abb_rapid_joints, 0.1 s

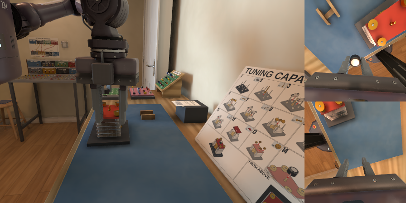R joints 133 53 -127 126 -75 19 87, 396 -226 1013, 1 1 -100, 94 -34 0, 38. L joints 121 38 -117 123 -72 17 126, 395 138 989, 0 1 -100, -72 -69 0, 31. Torso joints 731. Base. Camera 380 -562 1148, 29 91 -29, 96 -29 4
T_ROB_R: MoveAbsJ [133.4,52.8,-126.8,125.6,-74.7,19.4,87.1], vmax, fine, tool0;
T_ROB_R: g_MoveTo 38.1;
T_ROB_L: MoveAbsJ [121.2,37.8,-116.5,122.6,-71.9,16.9,125.6], vmax, fine, tool0;
T_ROB_L: g_MoveTo 30.8;
Set_torso [730.6];
Set_base [0.0,0.0,0.0];

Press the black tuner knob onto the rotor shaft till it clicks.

T_ROB_R: MoveAbsJ [134.2,54.7,-128.2,125.0,-75.9,18.9,84.2], vmax, fine, tool0;
T_ROB_L: MoveAbsJ [118.9,27.6,-113.3,117.8,-69.9,18.3,126.6], vmax, fine, tool0;
T_ROB_L: g_MoveTo 0.1;
Set_base [0.1,-0.1,0.0];
